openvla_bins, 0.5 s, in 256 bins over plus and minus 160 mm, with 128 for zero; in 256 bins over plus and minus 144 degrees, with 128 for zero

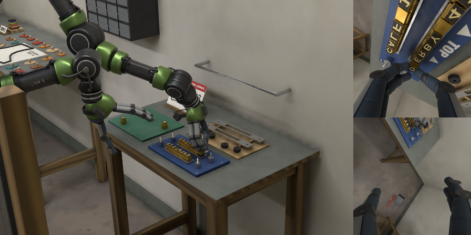R -132 45 1526, 70 62 35, 71 -67 -22, 126, tips 0 -75 146, 12 74 147, -12 74 147. L 91 96 1829, 23 97 7, 49 -17 85, 6, tips 0 12 145, 12 -14 146, -12 -8 145. Base. Camera 888, -4 -91 -41

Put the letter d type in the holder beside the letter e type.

128 128 128 128 128 128 255 128 128 128 128 128 128 128 128 128 128 134 130 128 128 128 0 128 128 128 128 128 128 128 128 128 128 128 128
